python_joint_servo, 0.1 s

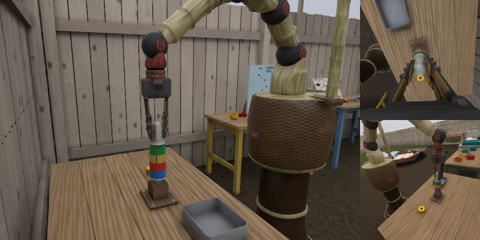R joints -14 39 24 64 0 53 111, 728 181 243, -1 0 -100, 99 -12 -1, 30. Torso joints 317. Camera 937 979 474, -33 -92 -22, -94 34 0
arm.servo_j([-0.252, 0.687, 0.426, 1.109, 0.005, 0.920, 1.938])
arm.gripper.move(0.030)
torso.move(0.317)

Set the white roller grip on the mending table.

arm.servo_j([-0.253, 0.688, 0.426, 1.108, 0.004, 0.921, 1.844])
arm.gripper.move(0.019)
